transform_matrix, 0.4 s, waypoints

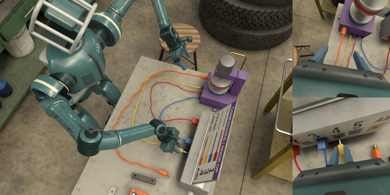R 622 -103 66, 53 6 -85, 11 -99 0, 17. L 461 333 149, 53 7 -84, 14 -99 0, 80. Base. Camera 716 -506 1260, -27 42 -86, 88 47 -4
right matrix: 0.841 0.113 0.530 0.622 0.093 -0.994 0.064 -0.103 0.534 -0.004 -0.846 0.066; gripper: 0.017
left matrix: 0.836 0.139 0.530 0.461 0.118 -0.990 0.073 0.333 0.535 0.002 -0.845 0.149; gripper: 0.080
base: 0.000 0.000 0.000

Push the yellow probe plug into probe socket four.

right matrix: 0.840 0.113 0.531 0.645 0.094 -0.994 0.064 -0.100 0.535 -0.004 -0.845 0.066; gripper: 0.000
left matrix: 0.837 0.139 0.530 0.461 0.118 -0.990 0.073 0.333 0.535 0.002 -0.845 0.149
